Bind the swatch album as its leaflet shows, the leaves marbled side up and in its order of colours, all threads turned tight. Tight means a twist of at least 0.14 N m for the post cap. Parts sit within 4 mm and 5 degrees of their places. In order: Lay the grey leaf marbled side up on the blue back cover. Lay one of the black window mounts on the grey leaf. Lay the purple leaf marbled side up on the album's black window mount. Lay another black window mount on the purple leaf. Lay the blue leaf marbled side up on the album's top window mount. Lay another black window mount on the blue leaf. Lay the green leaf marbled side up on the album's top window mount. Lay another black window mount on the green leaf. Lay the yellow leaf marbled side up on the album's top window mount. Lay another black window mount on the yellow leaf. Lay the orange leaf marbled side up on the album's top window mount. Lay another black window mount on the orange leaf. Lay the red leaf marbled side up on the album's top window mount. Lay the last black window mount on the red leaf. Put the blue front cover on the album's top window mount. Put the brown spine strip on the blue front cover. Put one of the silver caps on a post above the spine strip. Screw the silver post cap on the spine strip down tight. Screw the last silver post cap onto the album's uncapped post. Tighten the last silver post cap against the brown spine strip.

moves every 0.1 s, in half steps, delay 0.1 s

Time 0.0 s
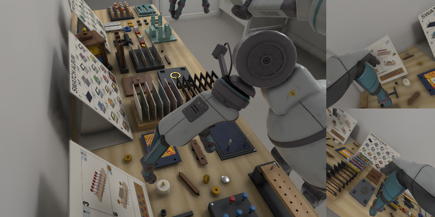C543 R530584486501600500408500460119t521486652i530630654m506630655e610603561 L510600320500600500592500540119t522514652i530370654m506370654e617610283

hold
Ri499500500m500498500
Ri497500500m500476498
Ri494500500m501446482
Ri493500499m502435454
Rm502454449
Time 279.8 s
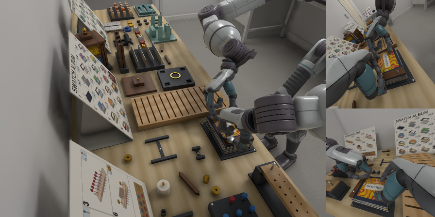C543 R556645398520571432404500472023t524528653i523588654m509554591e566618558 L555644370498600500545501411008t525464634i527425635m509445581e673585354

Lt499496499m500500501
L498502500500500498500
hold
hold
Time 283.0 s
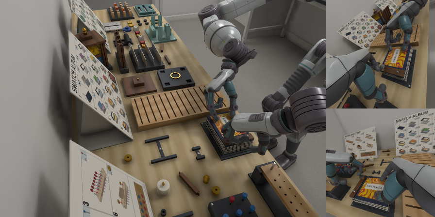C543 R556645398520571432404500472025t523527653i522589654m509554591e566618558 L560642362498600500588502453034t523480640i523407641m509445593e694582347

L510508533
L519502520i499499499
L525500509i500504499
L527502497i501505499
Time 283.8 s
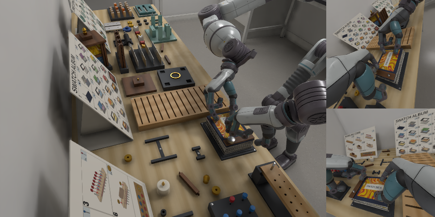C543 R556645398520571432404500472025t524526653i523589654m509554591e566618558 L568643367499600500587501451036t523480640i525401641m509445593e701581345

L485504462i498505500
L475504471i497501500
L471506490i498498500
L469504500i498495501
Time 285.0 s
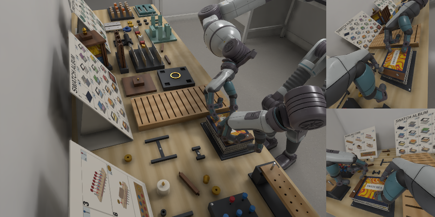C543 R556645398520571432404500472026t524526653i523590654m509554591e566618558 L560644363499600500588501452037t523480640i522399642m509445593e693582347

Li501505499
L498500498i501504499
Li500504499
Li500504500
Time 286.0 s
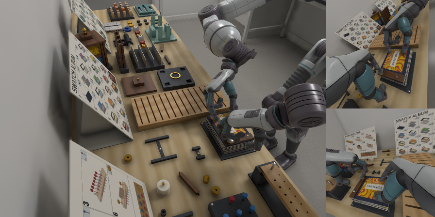C543 R556645398520571432404500472026t524526653i523589654m509554591e566618558 L560643367499600500588501452035t523480640i523403642m509445593e694582347

L527506509
L529506498
L527506485
L523506474i501505499
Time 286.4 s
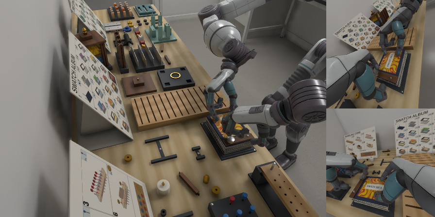C543 R556645398520571432404500472026t524526653i523589654m509554591e566618558 L565643369498600500588501452036t523480640i523402642m509445593e699581346

L512506468i500505499
L499506463i499505499
L486506467i498501500
L478504479i499498500
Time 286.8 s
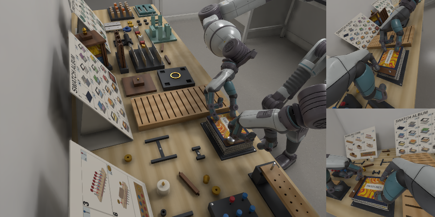C543 R556645398520571432404500472026t524526653i522590654m509554591e566618558 L567643362499600500588501452033t523480640i524409640m509445593e700581346

L471504490i499496501
L469504500i498494501
L471502513i498492502
L477502524i498490502e479494504
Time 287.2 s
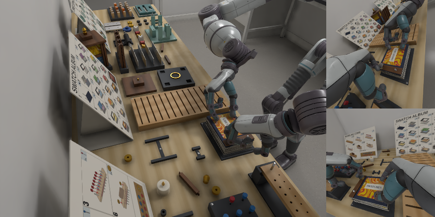C543 R556645398519571432404500472026t524526653i522590654m509554591e566618558 L562643360499600500588501452032t523480640i524411640m509445593e695582347

L487506534i498490502
L499508536i498492502
L511506529
L519500518i500501500
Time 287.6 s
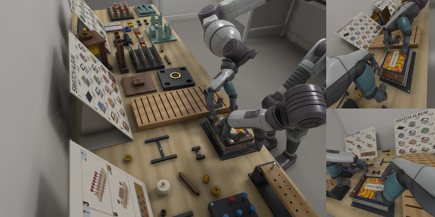C543 R556645398520571432404500472026t524526653i523589654m509554591e566618558 L560644367499600500588501452037t523480640i522399643m509445593e694582347

L525500507i500504499
L527502497i501505499
L525502489i501505499
L521504478i501506499
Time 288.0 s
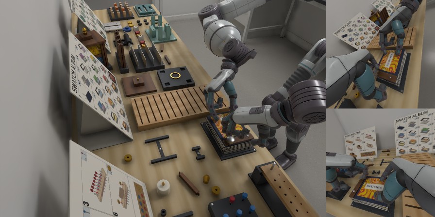C543 R556645398520571432404500472026t524526653i523589654m509554591e566618558 L565644368499600500588501452037t523480640i523399642m509445593e699581346

L510504467i500507499
L499504463i499506499
L485504462
L474504475i498500500e475496503
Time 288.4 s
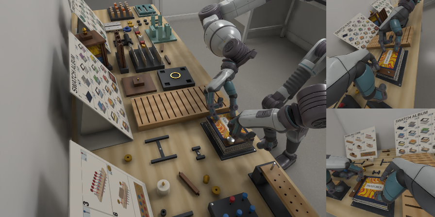C543 R556645398520571432404500472026t524526653i522590654m509554591e566618558 L568644362499600500587501452033t523480640i524407641m509445593e700582346

L471504490i498498501
L469502500i498495501
L471502513i497493502
L475504524i497491502
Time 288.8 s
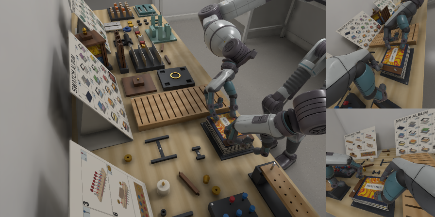C543 R556645398520571432404500472026t523526653i522590654m509554591e566618558 L562644360499600500588501452031t523480640i524412640m509445593e695582347

L486506532i497489502
L501508539i497490502
L519508540i498495501
L532502535
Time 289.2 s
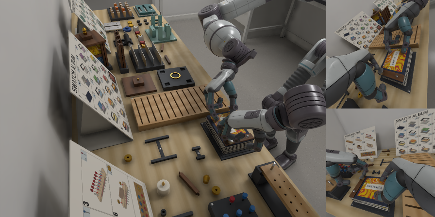C543 R556645398520571432404500472026t524526653i523589654m509554591e566618558 L560644367499600500588501452037t523480640i522399643m509445593e695582347

L540500512i500503499e538490491
L537502487i501504499e538488491
L517502465i501504499
L493502452
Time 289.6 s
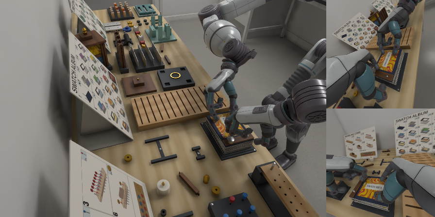C543 R556645398520571432404500472026t524526653i522590654m509554591e566618558 L568644368499600500588501452036t523480640i523402642m509445593e702581345

L474500448
L463502452i498497501
L472506476i498496501
L489502492i499499500
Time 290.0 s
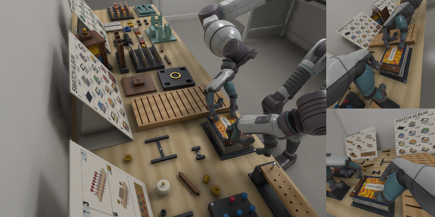C543 R556645398520571432404500472026t524526653i522590654m509554591e566618558 L563644358499600500588501452035t523480640i523404642m509445593e696582346

hold
hold
L480502508
L465502522
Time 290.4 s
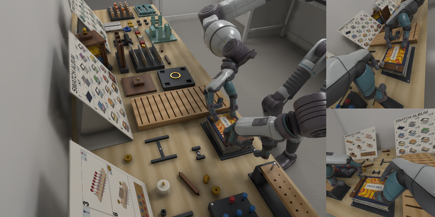C543 R556645398520571432404500472026t524526653i522590654m509554591e566618558 L562644358499600500588501452035t523480640i523403642m509445593e695582347

L478502539
L503500547e507490497
L526500546
L537502538
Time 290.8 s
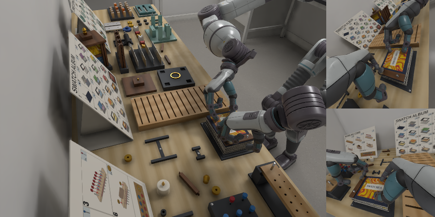C543 R556645398520571432404500472026t524525653i523589654m509554591e566618558 L561644368499600500588501452036t523480640i523402642m509445593e694581347

L542504514i500502500
L535502487
L518502463
L495502450
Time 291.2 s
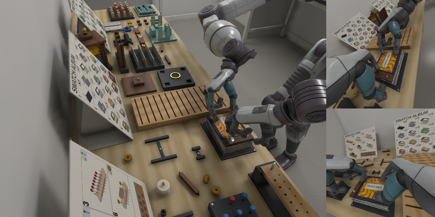C543 R556645398520571432404500472026t524526653i522590654m509554591e566618558 L568644368499600500588501452035t523480640i523404642m509445593e702581345

L475502450
L461504458i499497500e462498507
L454504485i499496500
L459500510
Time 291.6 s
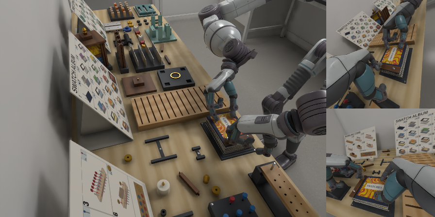C543 R556645398520571432404500472026t524526653i522589654m509554591e566618558 L562644359499600501588501452035t523480640i523404641m509445593e695581347

L481500535i500499500
L503500547i500501500
L523502547
L537502540
